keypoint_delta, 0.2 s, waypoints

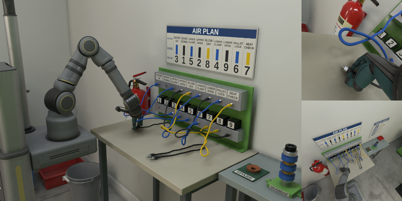R -74 570 1418, -12 99 6, 47 0 88, 1, tips 15 29 89, 16 48 91, 5 37 56. Base. Camera 1426, 0 28 96, 100 0 0

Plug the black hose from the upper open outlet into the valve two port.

R500500500502500504498500496t503522485i505479483m500500499
